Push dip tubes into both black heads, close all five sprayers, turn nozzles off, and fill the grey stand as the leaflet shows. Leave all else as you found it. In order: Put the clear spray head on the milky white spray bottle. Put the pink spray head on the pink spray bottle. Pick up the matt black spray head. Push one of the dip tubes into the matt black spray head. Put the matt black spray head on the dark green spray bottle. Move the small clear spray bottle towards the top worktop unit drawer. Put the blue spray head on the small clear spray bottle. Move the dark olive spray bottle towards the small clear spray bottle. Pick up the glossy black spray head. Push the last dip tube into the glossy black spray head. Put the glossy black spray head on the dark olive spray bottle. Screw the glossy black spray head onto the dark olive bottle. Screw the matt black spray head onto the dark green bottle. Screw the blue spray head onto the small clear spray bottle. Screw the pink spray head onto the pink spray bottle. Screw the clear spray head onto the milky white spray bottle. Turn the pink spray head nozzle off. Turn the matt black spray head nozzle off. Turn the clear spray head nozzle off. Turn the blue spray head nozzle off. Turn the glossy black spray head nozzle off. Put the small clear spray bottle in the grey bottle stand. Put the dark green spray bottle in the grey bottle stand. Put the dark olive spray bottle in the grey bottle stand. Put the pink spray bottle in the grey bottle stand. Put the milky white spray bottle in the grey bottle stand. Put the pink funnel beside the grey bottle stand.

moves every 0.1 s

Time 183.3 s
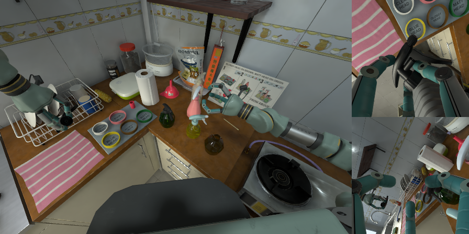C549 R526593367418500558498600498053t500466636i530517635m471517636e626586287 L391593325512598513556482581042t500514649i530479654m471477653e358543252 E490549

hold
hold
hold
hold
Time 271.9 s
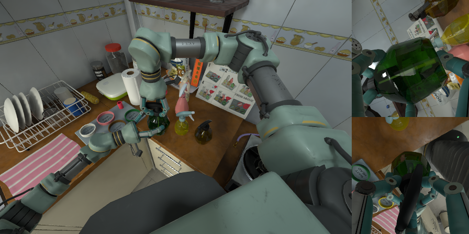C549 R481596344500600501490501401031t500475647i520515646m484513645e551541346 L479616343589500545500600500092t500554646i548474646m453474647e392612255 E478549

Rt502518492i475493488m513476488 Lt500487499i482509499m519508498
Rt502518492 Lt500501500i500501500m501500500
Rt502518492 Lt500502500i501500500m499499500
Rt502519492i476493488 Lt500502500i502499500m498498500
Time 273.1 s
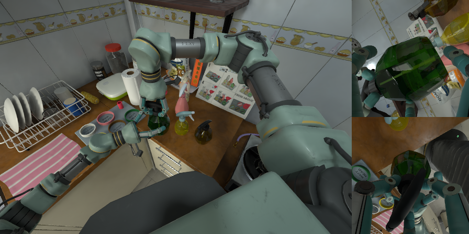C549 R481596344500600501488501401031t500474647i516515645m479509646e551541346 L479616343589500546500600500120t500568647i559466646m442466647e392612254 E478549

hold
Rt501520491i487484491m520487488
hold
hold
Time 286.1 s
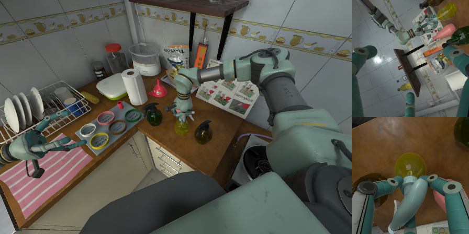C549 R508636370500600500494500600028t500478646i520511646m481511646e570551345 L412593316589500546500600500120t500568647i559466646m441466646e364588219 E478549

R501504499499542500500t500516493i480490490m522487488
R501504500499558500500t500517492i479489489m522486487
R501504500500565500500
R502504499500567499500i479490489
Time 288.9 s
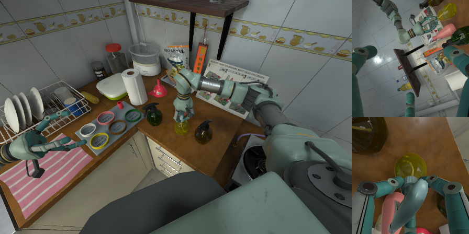C549 R508637370500600500403500524028t500479646i519512646m481511647e573578340 L412594316589500546500600500120t500568647i559466646m441466646e364588218 E478549

R501485498
R501478499t500516493i480489489m523487487
R501475499
R501479498m525489487
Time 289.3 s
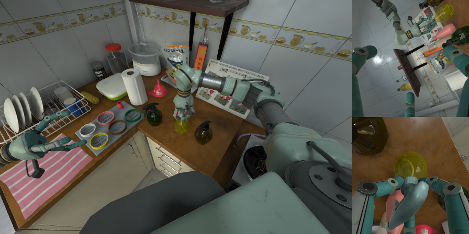C549 R508632369500600500404500527028t500479646i518513645m479510647e573575340 L412593316589500546500600500120t500568647i559466646m441466646e364588218 E478549

Ri481489490m526488486
hold
hold
hold
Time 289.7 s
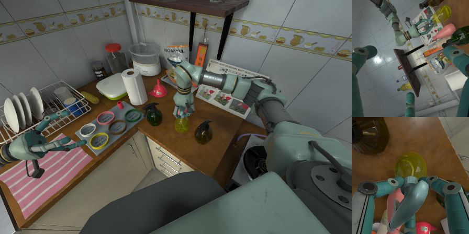C549 R508629369500600500404500527028t500479646i518513646m480511647e573574341 L412593316589500546500600500120t500568647i559466646m441466646e364588218 E478549

R499489498500492500500i481488489m525488486 L509502501i499500500
R497480495500483500500 L516505504
R493476492500470500500 L522508506
R490479489500460500500 L523509507
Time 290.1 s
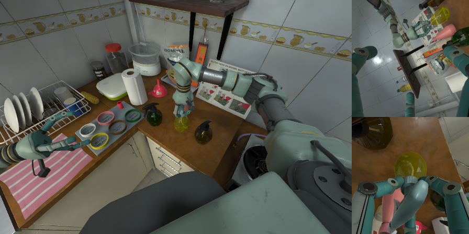C549 R508626369500600500401500516028t500479646i519512646m480511647e573570342 L414595317589500546500600500120t500568647i559466646m441466646e365590219 E478549

R488482488500453500500 L524510507
R487484487500450500500 L524510507
R487484487500450500500 L524509507
R488484487500450500500 L523509507
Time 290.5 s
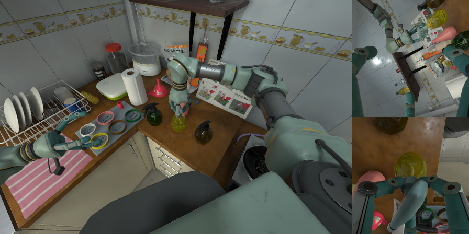C549 R503620364500600500410500456028t500479646i519512646m480511647e570564344 L423599320589500546500600500120t500568647i559466646m441466646e367593222 E478549

R488484487500450500500 L524509507
R488484487500449500500 L524509507
R488484487500449501500 L524509507
R487484487500449501500 L523509507500500500500
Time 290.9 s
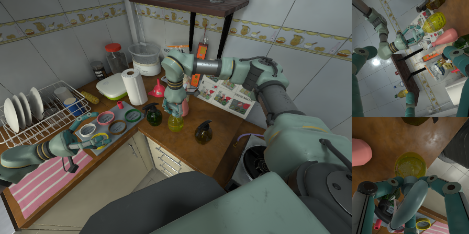C549 R498615360500600500450500413028t500479646i519512646m480511647e567558345 L431602323589500546500600500120t500568647i559466646m441466646e369597226 E478549

R488484487500450500500m525489486 L523509507
R487484487500450500500 L524510507
R488484487500450500500 L524510507
R488485486500449500500 L524509507
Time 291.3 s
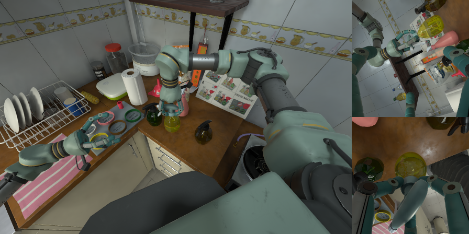C549 R494610356500600500506500400028t500479646i519512646m481512647e564551346 L439606326589500546500600500120t500568647i559466646m441466646e372601229 E478549

R488484487500449500500 L523509507
R488484486500449500500 L524509507
R487484487500449500500 L524509507
R488484487500449500500 L523509508
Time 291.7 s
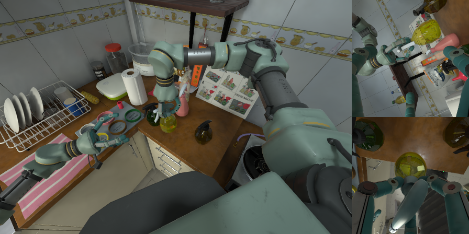C549 R490606352500600500561500421028t500479646i519512646m481512647e560545346 L446610329589500546500600500120t500568647i559466646m441466646e375604233 E478549

R487484487500450500500 L523510507
R488484487500450500500e485488500 L523510507
R488484487499450500500e486486499 L524509507
R488484486499449500500 L524509507
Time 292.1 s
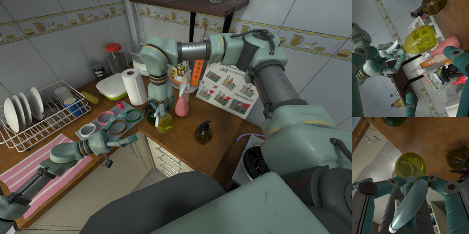C549 R485601348501600500595499469028t500479646i519512646m481512647e555539346 L454613331589500546500600500120t500568647i559466646m441466646e379608237 E478549

R488484487500449501500 L524509507
R488485487500452501500 L522509507
R492489491500466500500 L516506505
R496493494500482500500t499515493i478489488m524487486
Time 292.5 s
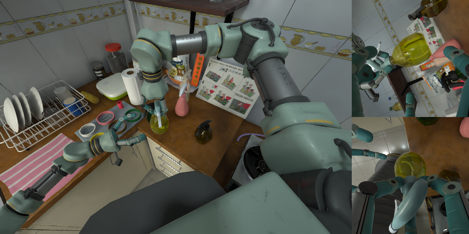C549 R481596344500600500597500522028t500479646i520512646m481512647e551533345 L461616334589500546500600500120t500568647i559466646m441466646e383610241 E478549

hold
hold
hold
R501498499500500500500
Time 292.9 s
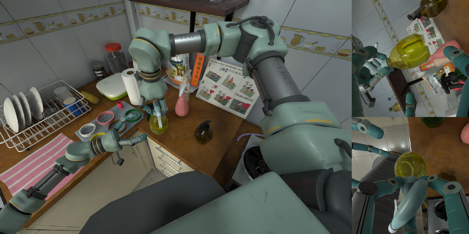C549 R481596344500600500596500528028t500479646i519512646m481511647e551533345 L462617334589500546500600500120t500568647i559466646m441466646e383611242 E478549

hold
L500498498
L499498498
hold
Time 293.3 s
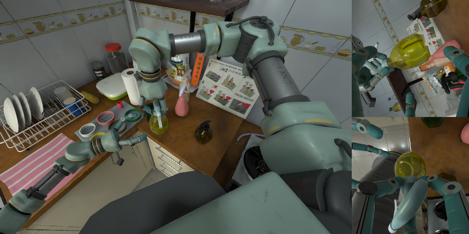C549 R481596344500600500596500528028t500479646i519512646m481511647e551533345 L461617334589500546500600500120t500568647i559466646m441466646e383610241 E478549

hold
hold
L516500506
L531501514
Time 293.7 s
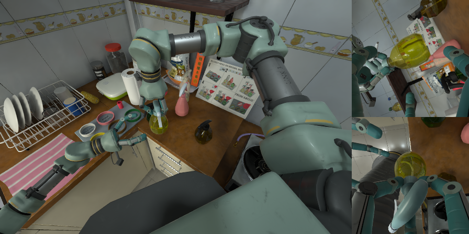C549 R481596344500600500596500528028t500479646i519512646m481511647e551533345 L461616334589500546500600500120t500568647i559466646m441466646e384611242 E478549

L542500519
L541500520
L535499517
L528498513
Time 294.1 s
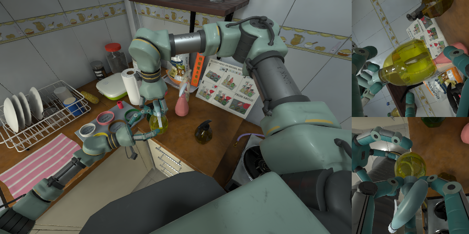C549 R480596344500600500596500528028t500479646i519512646m481511647e551533345 L475617341589500546500600500120t500568647i559466646m441466646e390613251 E478549

L518498507
hold
hold
hold
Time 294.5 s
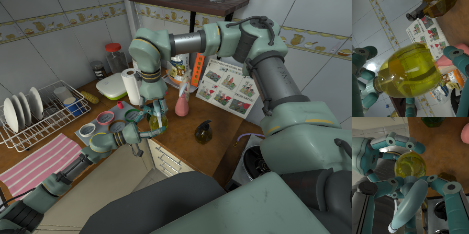C549 R481596344500600500596500528028t500479646i519512646m481511647e551533345 L479617343589500546500600500120t500568647i559466646m441466646e393613254 E478549

hold
Lt500496500i496503500m504502500
Lt500495500i495503500m504503500
Li495503500m505503500
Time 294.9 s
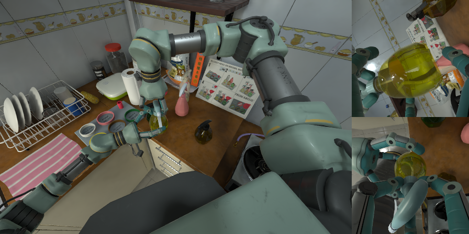C549 R481596344500600500596500528028t500479646i519512646m481511647e551533345 L479617343589500546500600500113t500565647i556468646m444467646e393613255 E478549

Lt500497500i495503500m505503500
Li495503500m505503500
Lt500498500i495503500m505503500
Lt500497500i495503500m505503500
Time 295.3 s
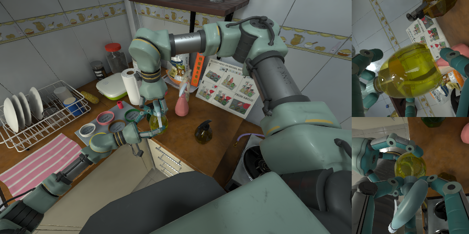C549 R481596344500600500596500528028t500479646i519512646m481511647e551533345 L479617343589500546500600500102t500562647i550471646m450471646e393613255 E478549

Lt500496500i495503500m505503500
Lt500496500i495503500m505503500
Lt500496500i495503500m505503500
Lt500496500i495503500m505503500
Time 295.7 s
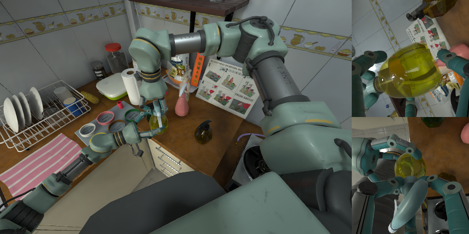C549 R481596344500600500596500528028t500479646i519512646m481511647e551533345 L479617343589500546500600500090t500557647i544475646m456474646e393613255 E478549

Lt500496500i495503500m504503500
Lt500496500i496502500m501500500
Lt500496500i500499500
Rt499515493i478490488m525488485 Lt500495500i500499500
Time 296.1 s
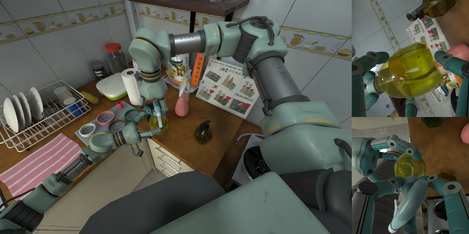C549 R481596344500600500596500528028t500479646i519512646m481511647e551533345 L479617343589500546500600500084t500552647i542476646m457475646e393613255 E478549

Lt500495500
Lt500495500
Li493504500m507504500
Lt500486498i480512497m520512497
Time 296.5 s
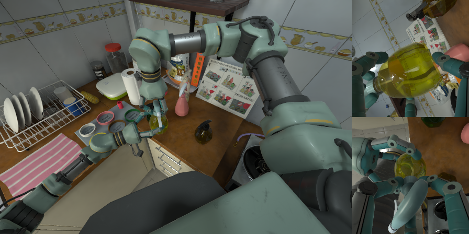C549 R481596344500600500596500528028t500479646i519512646m481511647e551533345 L479617343589500546500600500082t500549647i542475646m457475646e393613254 E478549

Lt500476495i469518491m531518491
Rt499515494m524488486 Lt500473493i467519488m534519488
Lm533518489
hold
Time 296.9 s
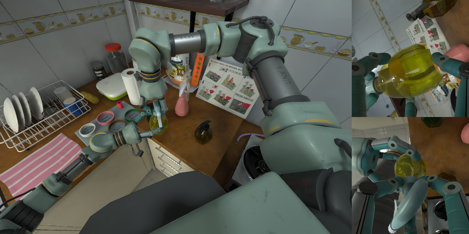C549 R480596344500600500596500528028t500479646i519512646m481511647e551533345 L479617343589500546500600500075t500547646i538478646m461477646e393613255 E478549

Li470518489m530518490
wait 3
Li473518490m527518490
hold
hold
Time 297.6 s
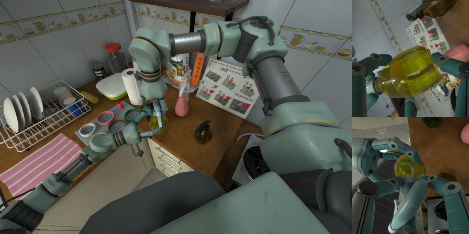C549 R480596344500600500596500528028t500479646i519512646m481511647e551533345 L480617343589500546500600500072t500546646i536478646m463478646e393613255 E478549

R501498499500518500500t499520490i472486483m531484480
R501498499500536500500t499521489i471485481m533484478
R501498499500550500500t499522489 Li475519490m526519490
R501499499501554500500t499522489i470486481m532483478
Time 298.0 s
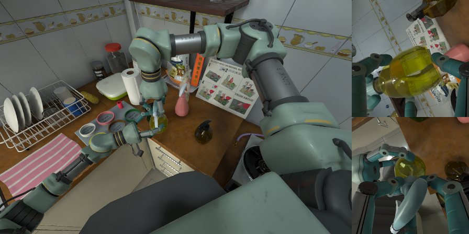C549 R481596344500600500599500489027t500479646i520511646m482512646e551534345 L480617344589500546500600500071t500546646i535478646m463478646e393613255 E478549

R501499499501555499500
R501498498500556499500
R500498498500556500500
R500498498500556500500
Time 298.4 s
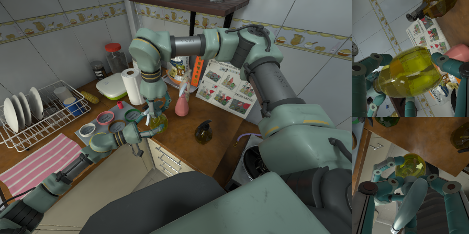C549 R481596344500600500572500431027t500479646i520511646m482512646e551537346 L480617343589500546500600500071t500546646i536479646m463478646e393613255 E478549

R501498499501554500500t499521489i469487480m532481477e497514502 Li475519490m525520490
R501498499500552500500
R501498499500551499500t499521489i466491480m528478478
R501498498500551499500i464492480m524477480
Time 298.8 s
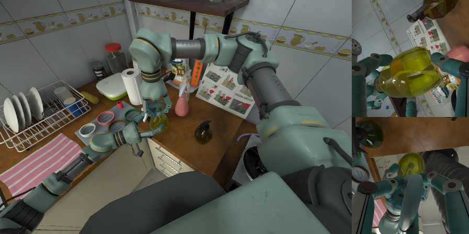C549 R480596344500600500521500402028t500478646i524508646m488515646e551542346 L480617343589500545500600499071t500546646i535479645m461481647e393613255 E478549

R501498498500552499500 Li477520491m528517489
R501499498500549499500
R501499498499536499500t500523488i463495480m521475480 Li479519493m530515489
R501499498499521499500t500524488i463496480m519474481 L498499501
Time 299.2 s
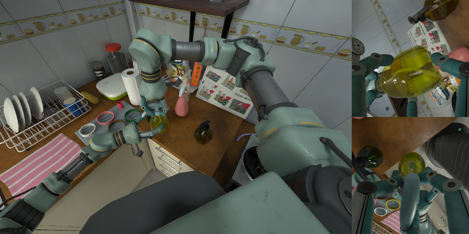C549 R480596344499600501475501403028t500477647i524506646m490515645e550545347 L480617343590500543501600499071t500546646i535481644m460482647e393613255 E478549

hold
Ri462498480m518472481 Lm531514488
hold
Ri462499481m517471481
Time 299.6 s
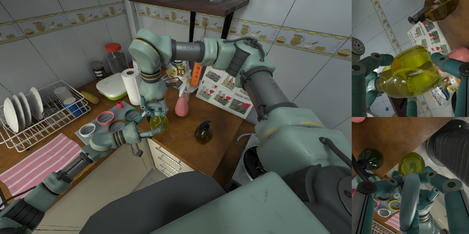C549 R480596344499600501472501404028t500477647i524506646m490514645e550546347 L480617343590500543500600499071t500546646i535481644m460482647e393612255 E478549

R502498498499510499500t501525487i461500480m517470480
R502498498499522499500t501525487m516469480
R502498498498527499500 Li479519494m531513488
hold
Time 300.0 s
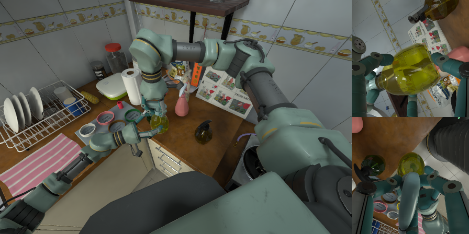C549 R481596344500600501458501409027t500476647i521510646m489512645e551547347 L479617343590499543501600499070t500546646i535481644m461483647e393613255 E478549

Rt501526487i464497480m515470481
R499498497499506499500
Rt501527487m513469482 Li480518494m531510488
Rt501527487
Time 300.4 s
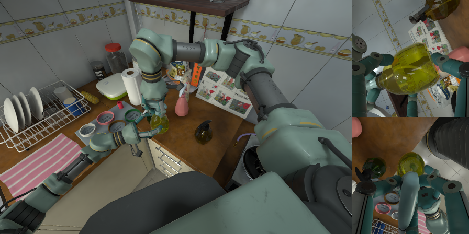C549 R481596344500600501452501413027t500475647i521509645m490512645e551547347 L479617343590498543502600499070t500546646i535481643m461483647e394613255 E478549

R499498497499503499500t501526487i465498482m511469483
R499498498499497499500t501525488i467500483m510472485
R499498498499490499500t501524489i468500484m508473487 Li480518495m531509488
R499498498499485499500t501523489i469500485m507475488
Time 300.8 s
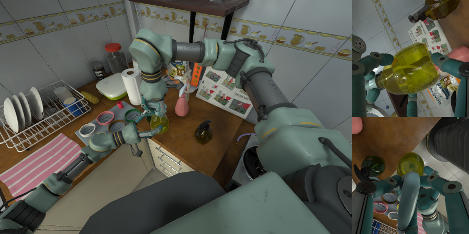C549 R481596344500600501459501409027t500475647i519512645m488510645e550546347 L479617343590499543502600499070t500546646i536482643m462483646e394613255 E478549

R499498498499484500500t501522490i470499486m507476489
R499498498499489500500t501522490i472496486m507478489
Rt501521491i474495487m508478490
Rt501521491i476494488 Lt500474493i477518494m529509490
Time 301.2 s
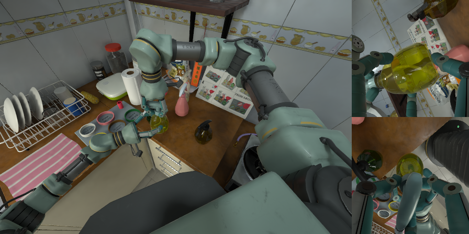C549 R481596344500600500471500404027t500476647i517514645m486509646e551545347 L479617343589499545502600499069t500546646i537482644m463483646e393613254 E478549

R498498499500500500500t501521491i477493488m509479490
Rt502521491
Rt502521491i477492488
Rt502521491m508480491 Lt500487498i488509498m515505496
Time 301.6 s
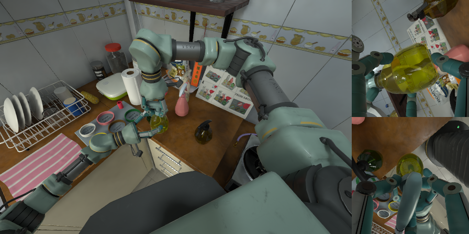C549 R481596344501600500471501404027t500475647i518513645m486509646e551545347 L479617343589499545502600499069t500546646i537482644m463482646e393613254 E478549

Rt502521491i478492488 Lt500499500i499500500m501500500
R499498498t502521490i478491488 Lt500501500i501500500m499499500
Rt502521491 Lt500502500i502499500m499498500
Rt502521490i485488490m514482489 Lt500504500i502499500m500498500
